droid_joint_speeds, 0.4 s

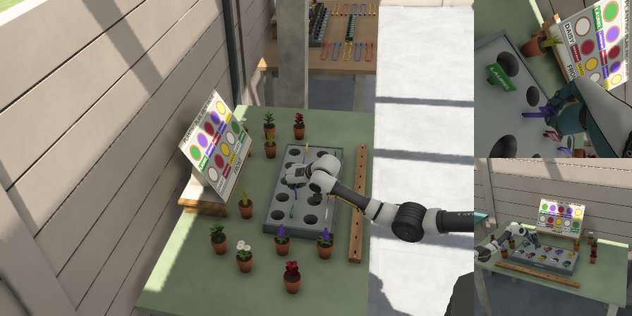R joints 57 8 52 -7 -58 -25, 728 -376 71, 17 -46 -87, 97 21 8, 0, tips 15 39 124, 24 53 126, 7 53 125, -10 43 56, -22 42 51. Torso joints 342. Base. Camera 321 772 1161, 39 -69 -61, -90 -43 -9

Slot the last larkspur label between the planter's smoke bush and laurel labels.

[-0.02, -0.01, -0.03, -0.01, 0.05, 0.01, 1.00, 0.000, 0.000, 0.000, 0.000, 0.000, 0.000, 0.000, 0.000, 0.000, 0.000, 0.000, 0.000, 0.000, 0.000, 0.000, 0.000, 0.000, 0.000, 0.000]
